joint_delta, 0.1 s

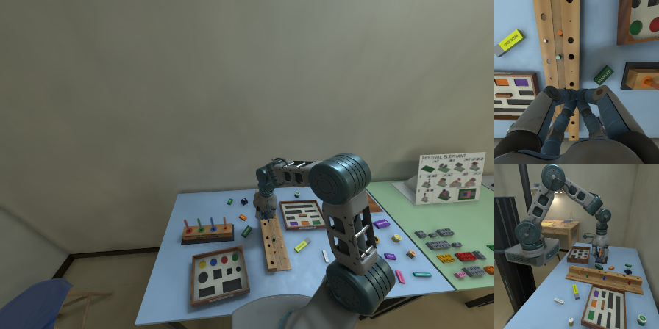R joints 54 -81 24 108 0 48 -18, 495 40 891, 0 0 -100, 71 71 0, 2, tips 0 -10 158, 11 0 158, 0 11 158, -10 0 158. Torso joints 583. Base. Camera 26 156 1568, 79 -6 -61, -8 -100 0

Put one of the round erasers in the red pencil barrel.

R435501494462498545565498t500507497i491500495m500490495r510500495 B500500500
